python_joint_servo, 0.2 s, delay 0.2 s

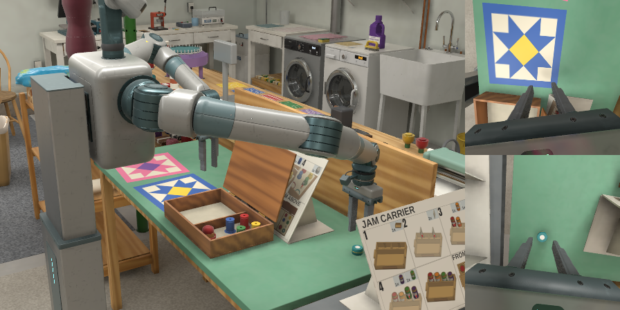R joints 83 45 -108 75 -89 66 -149, 676 -389 77, 0 0 -100, 0 100 0, 52. L joints 97 47 -125 121 79 -63 2, 488 253 123, -1 0 -100, 96 28 -1, 48. Torso joints 806. Base. Camera -477 -1597 913, 47 81 -34, 87 -50 0
right.servo_j([1.444, 0.787, -1.884, 1.317, -1.558, 1.153, -2.604])
right.gripper.move(0.052)
left.servo_j([1.696, 0.817, -2.173, 2.120, 1.371, -1.091, 0.033])
left.gripper.move(0.048)
torso.move(0.806)
base.move(0.000, 0.000, 0.000)

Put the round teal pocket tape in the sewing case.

left.servo_j([1.730, 0.839, -2.152, 1.885, 1.524, -1.097, -0.562])
